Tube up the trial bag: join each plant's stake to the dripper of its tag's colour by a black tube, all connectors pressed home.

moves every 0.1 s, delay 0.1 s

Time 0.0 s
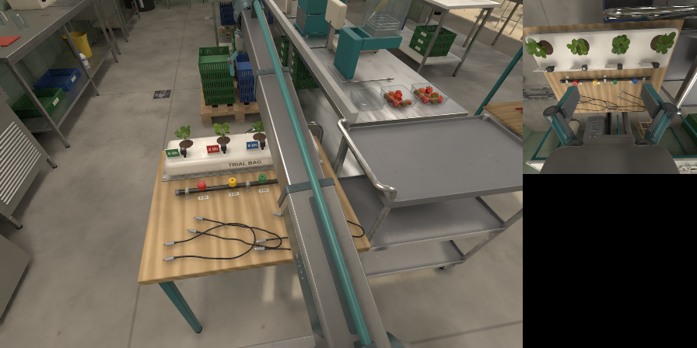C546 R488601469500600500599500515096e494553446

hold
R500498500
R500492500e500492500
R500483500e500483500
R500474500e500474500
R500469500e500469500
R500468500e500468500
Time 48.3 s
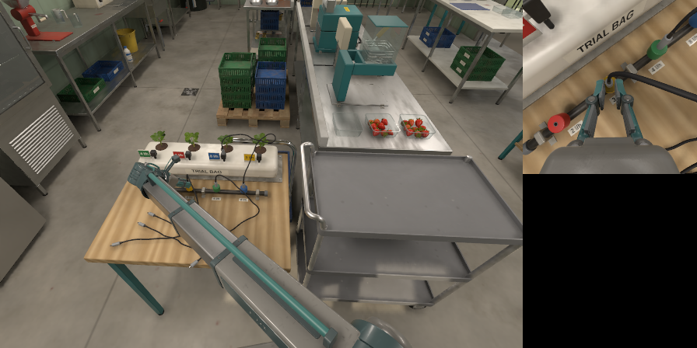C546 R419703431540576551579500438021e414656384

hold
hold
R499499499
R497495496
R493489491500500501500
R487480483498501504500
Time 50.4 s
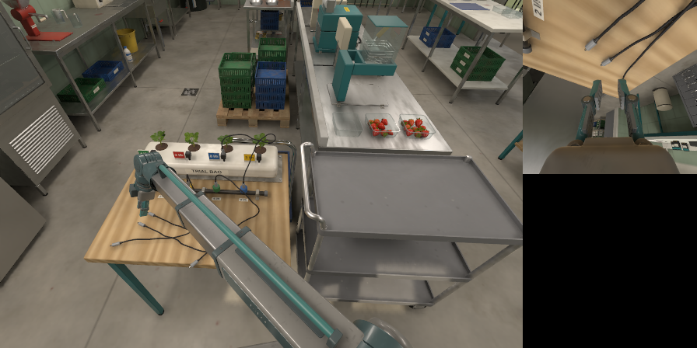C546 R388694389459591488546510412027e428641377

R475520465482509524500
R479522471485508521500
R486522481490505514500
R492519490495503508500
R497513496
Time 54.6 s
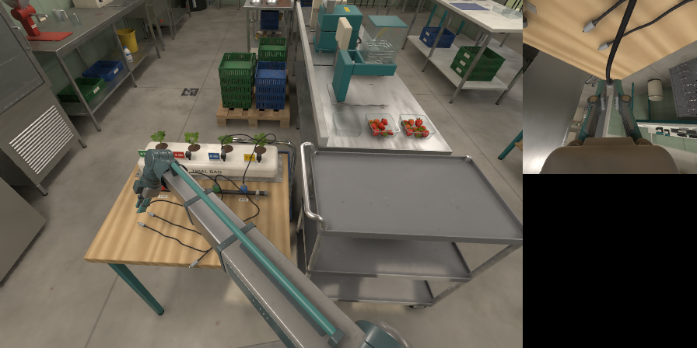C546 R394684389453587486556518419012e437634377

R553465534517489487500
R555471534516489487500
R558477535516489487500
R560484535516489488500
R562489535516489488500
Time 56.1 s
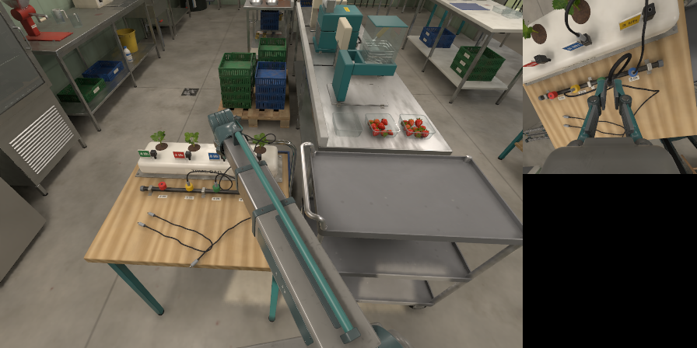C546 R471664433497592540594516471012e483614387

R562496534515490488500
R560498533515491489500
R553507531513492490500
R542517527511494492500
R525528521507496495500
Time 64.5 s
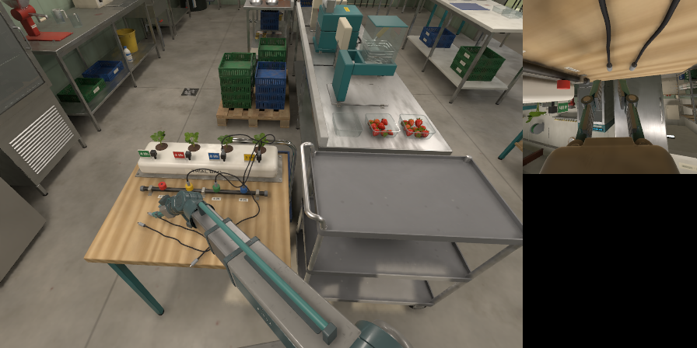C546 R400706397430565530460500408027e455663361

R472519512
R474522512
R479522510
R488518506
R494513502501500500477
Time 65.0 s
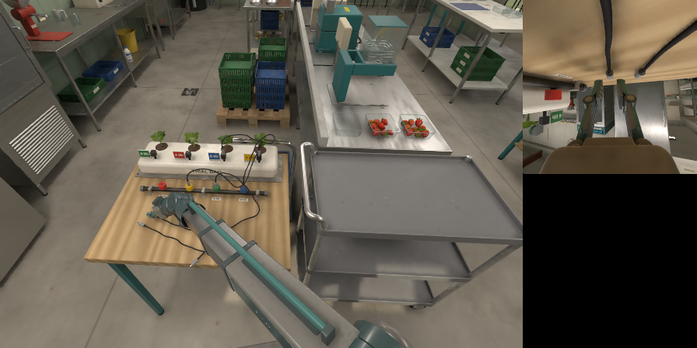C546 R390714401430565530460500408023e446670366

hold
hold
hold
hold
hold
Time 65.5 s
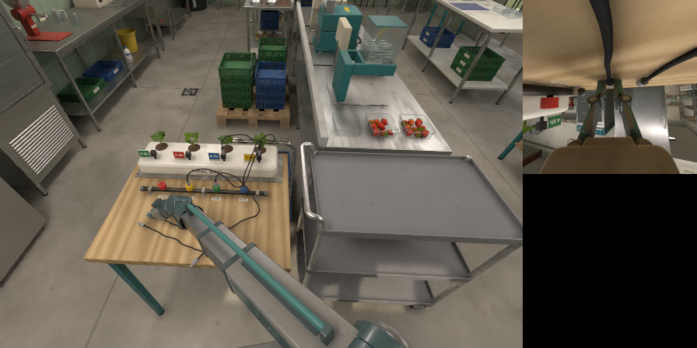C546 R389717402430564531460500408012e444673366

R500499501
R500495501
R500488502500499499500
R500479504501496494500
R500472507503492488500
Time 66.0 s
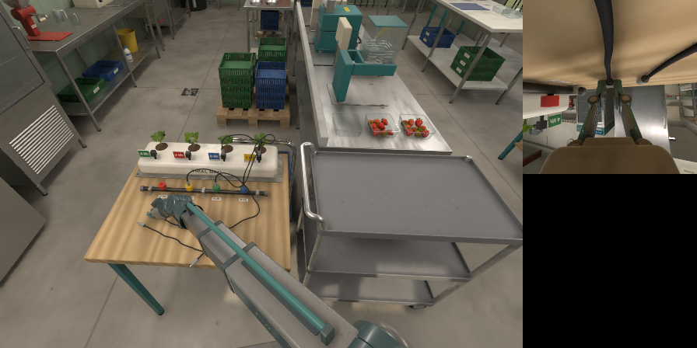C546 R389716402430565531460501408012e444671366

R500472511505488481500
R500475515506485477500
R500479517507484474500
R500481518507483472500
R501483518507483472500
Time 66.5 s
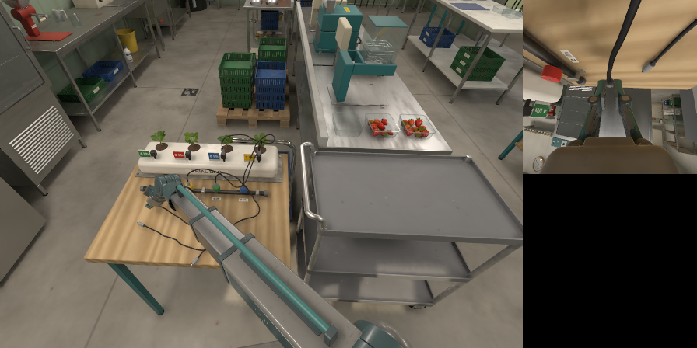C546 R389705407444579525479515403012e436655374

R501484519507483472500
R501486519507483472500
R500488518507482472500
R500489518507482472500
R500491519507483472500
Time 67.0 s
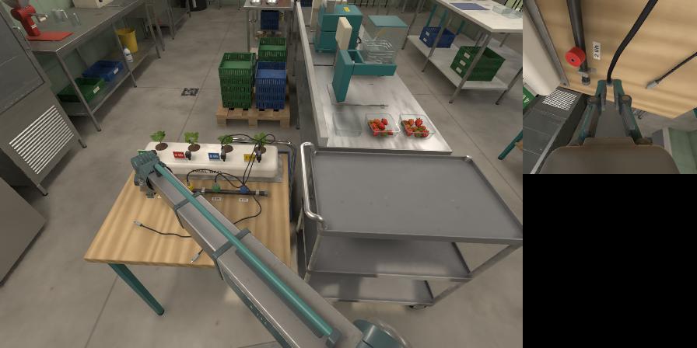C546 R389698415475594523513527405012e420643383

R500492519507483472500
R500493519507483472500
R500494519507482472500
R501495519507482472500
R500496518507483471500
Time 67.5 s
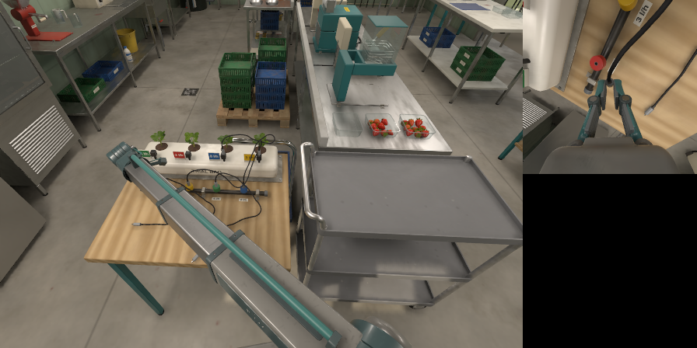C546 R389695423507595531548524415012e403639388

R500497518508483472500
R500499518507484473500
R500502517506485476500
R500506513505488481500
R500510508503492488500
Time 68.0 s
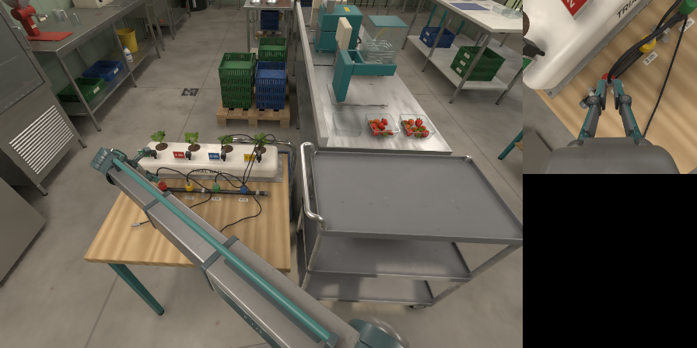C546 R389694430534582545574507433012e388645388

R500509504502496494500
hold
R500502500
hold
hold
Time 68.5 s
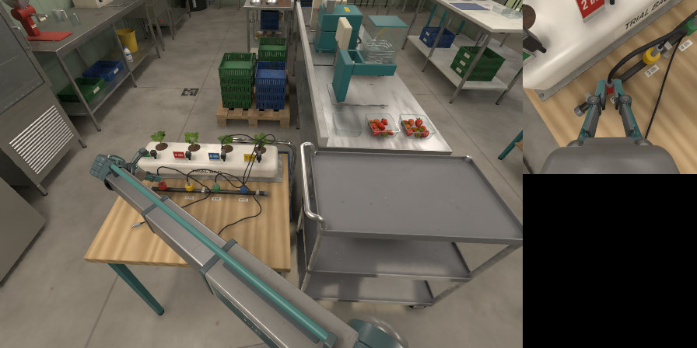C546 R389697433540577550579500438012e386650388

hold
hold
R499504500500500499500
R499508500
R499511499501500499500
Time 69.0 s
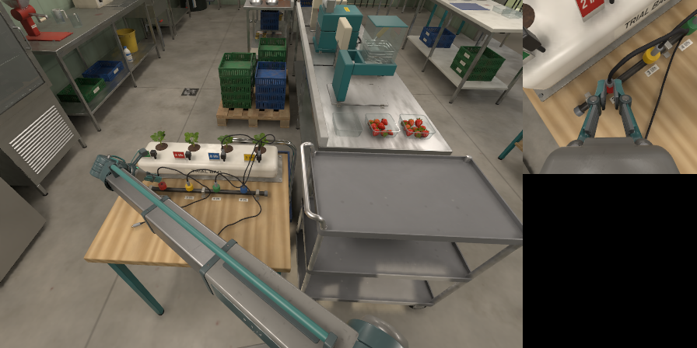C546 R389697433540577550579500438012e386651388

R500512499
R500513499500500500500
R500513500499500501500
R500514501
R501514501498500501500
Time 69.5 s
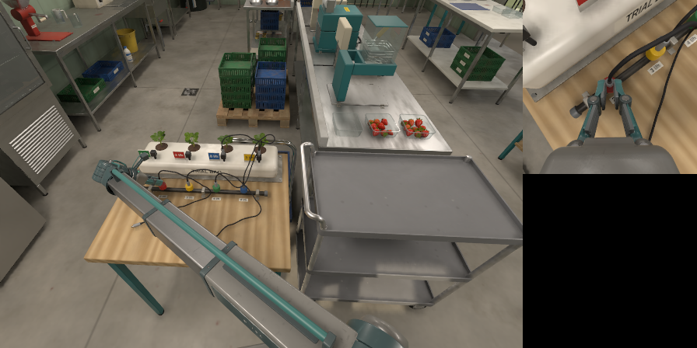C546 R389702432540576551578500438012e385655388

R501515502
R501516502497500501500
hold
hold
hold
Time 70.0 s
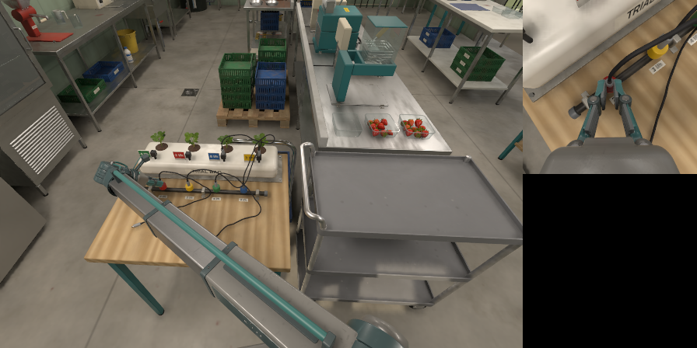C546 R389704433540576551579500438012e385657389

R500505500499500500500
R500500500500500499500
R500498500
hold
hold
R500498500501500500515
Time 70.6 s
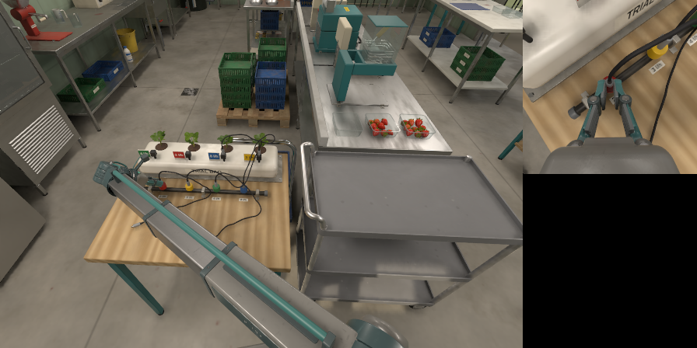C546 R389704432540576551579500438012e385657387

hold
hold
hold
R499500499
R497494495
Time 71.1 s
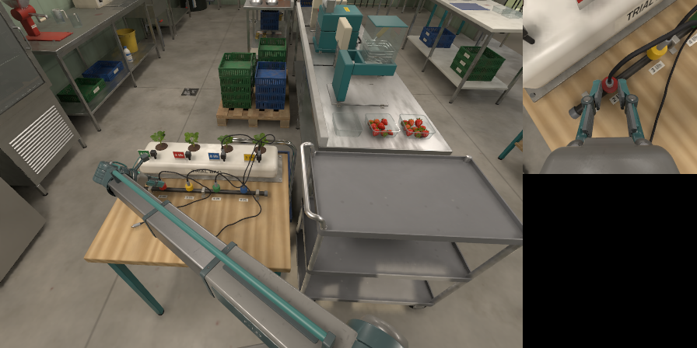C546 R389703432540576551579500438027e385657387

R494488490499501501500
R491482483495502505500
R489479476491503511500
R492483473486505517500
R496491473482506523500
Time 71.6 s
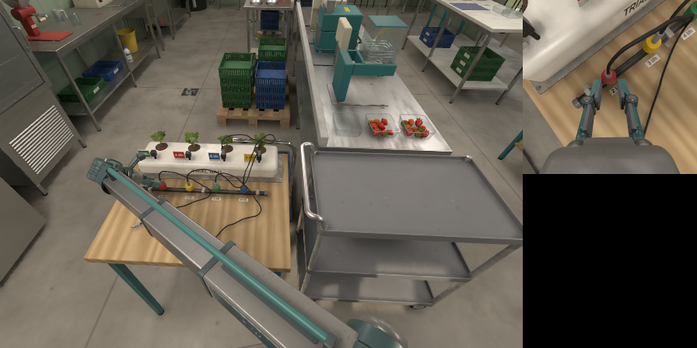C546 R386698427537580547578501437027e384650385

R500498475479507526500
R502503477477507527500
R503504478477508528500
R503505478477508528500
R504506478477508528500
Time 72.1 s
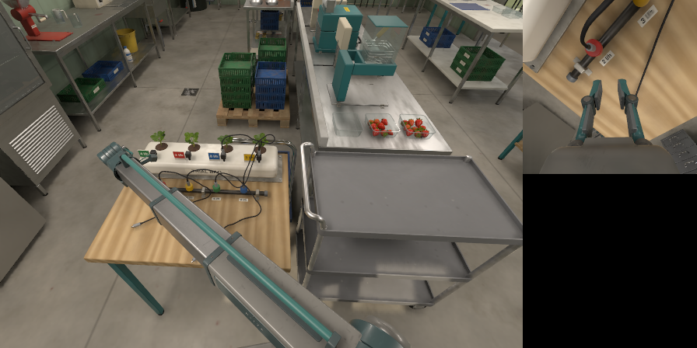C546 R385696417508598518569508428027e399639389

R503505477477508528500
R504505477477508528500
R504505477477508528500
R505505476477507528500
R505505476477507528500
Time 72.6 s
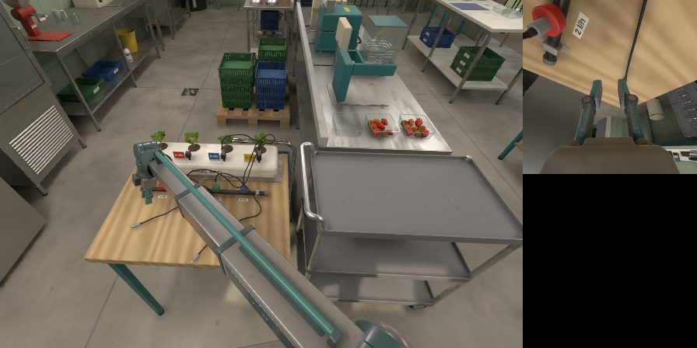C546 R387699407468594487556508418027e421643395

R505508478479507526500
R504511481481507523500
R503515486486505517500
R502516491491503511500
R501512496
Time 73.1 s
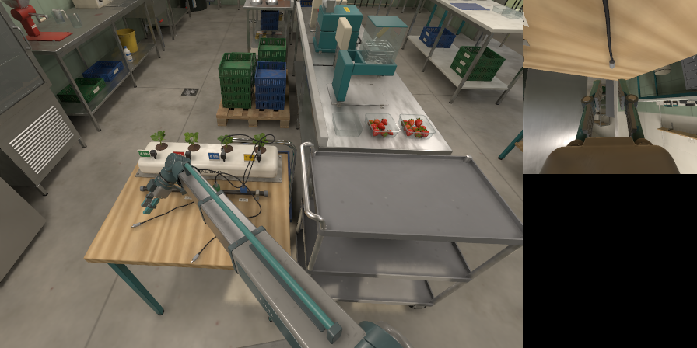C546 R389703398435569468546501411027e440659396

R500507498
hold
hold
R500501500
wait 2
R495504497500500500496
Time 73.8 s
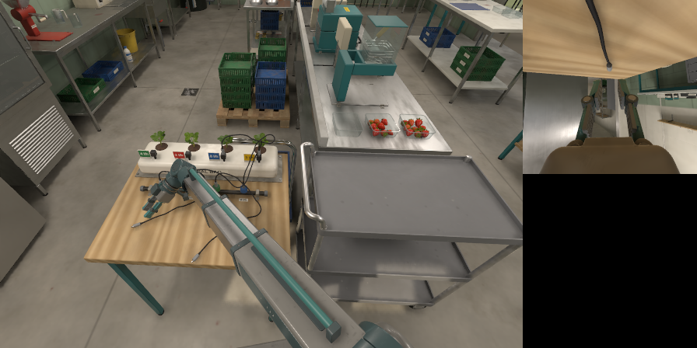C546 R389706397432565466545500411027e442664396

R488508494
R479515490
R473520487
R474522488
R479521490
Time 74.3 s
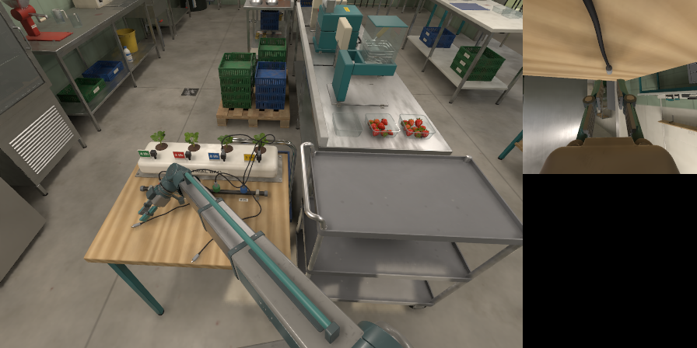C546 R383710394432565466545500411023e436667394

R488517494
R495513497500500501478
R499507499
hold
hold
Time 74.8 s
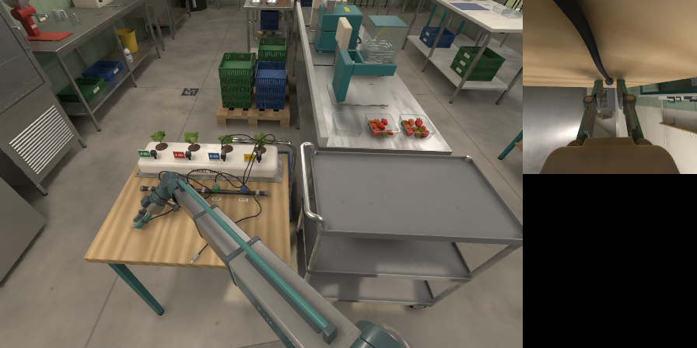C546 R378717391432564466545500411021e432674392

hold
hold
R500499500
R500494500
R500487501500499499500
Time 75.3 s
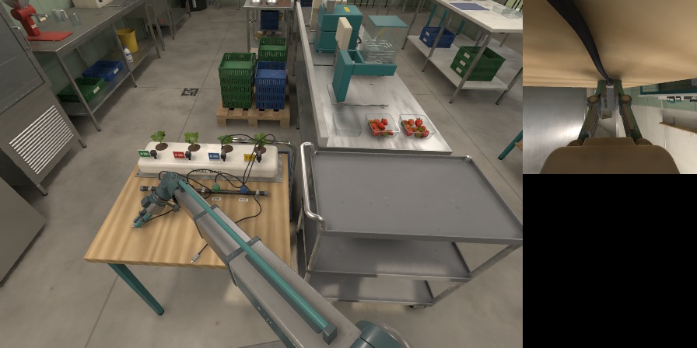C546 R378717391431564466545500411012e432674392

R503474505503498497500
R506463510507496495500
R511455518512493492500
R515450525517490489500
R517447531520488486500
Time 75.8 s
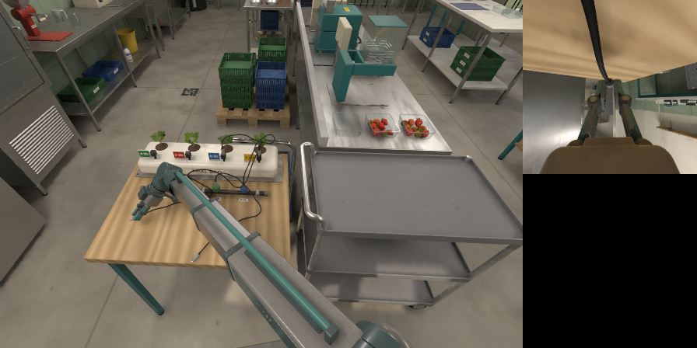C546 R379706394436570468549504413012e431661393

R519446533521487485500
R520447535522487485500
R521449536523487484500
R522454539524486484500
R523459541525486483500
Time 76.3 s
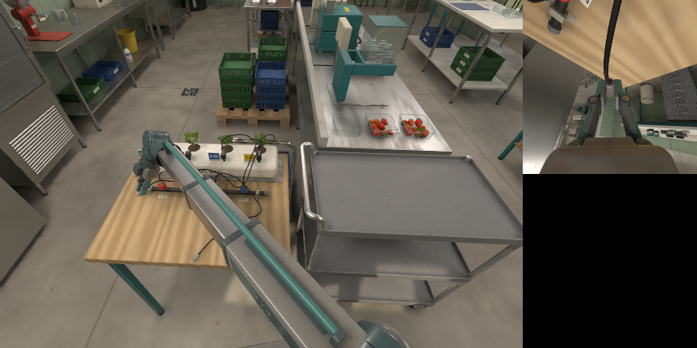C546 R388683408458589483566517427012e427632398

R525468544525485483500
R526475547525485483500
R527483549526485483500
R527487551526485483500
R528492551526486483500
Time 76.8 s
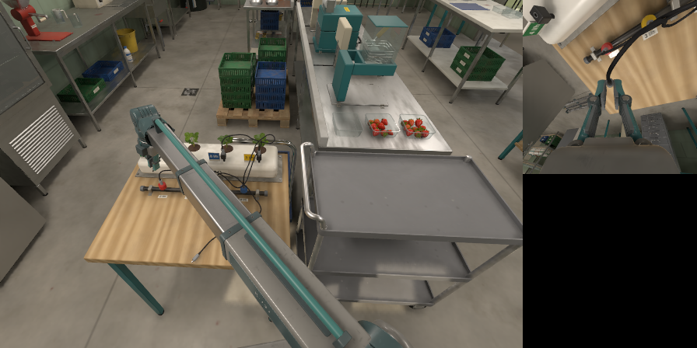C546 R398669427482598511585521451012e424615401

R528493551526486483500
R529495551526485483500
R528496551526485483500
R526502548524486484500
R523508542521488485500
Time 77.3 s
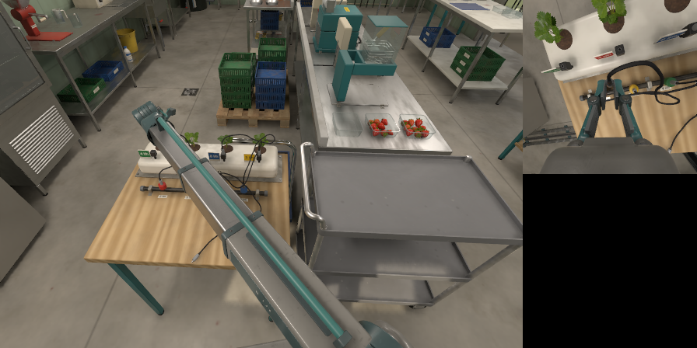C546 R411666449500589545597512477012e426617403

R516518531516491489500
R510526519510494493500
R505528509505497497500
R502523504
R501515501
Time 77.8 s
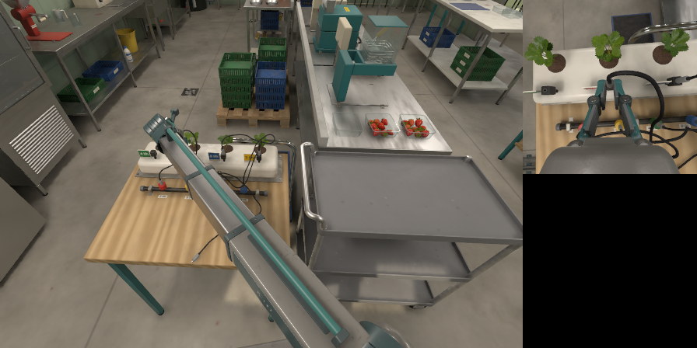C546 R417673461506577564600500491012e429629405

R500508500
hold
hold
hold
hold
